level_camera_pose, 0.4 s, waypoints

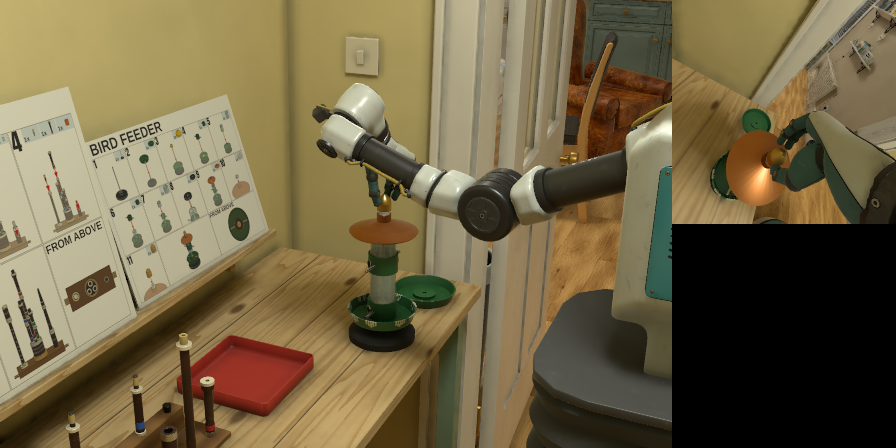R 92 559 1588, 1 100 0, 60 -1 80, 31, tips 16 24 124, 23 70 125, 6 70 124, -10 40 65, -21 40 59. Base. Camera 1623, 0 36 93, 100 0 0
R523640647501600500560499580031t500500500i500500500m500500500r500500500l500500500 B500500500

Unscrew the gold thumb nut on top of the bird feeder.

R523642647500600500562500578037t500497501i500503500m500502501r500500501l500500501 B500501500
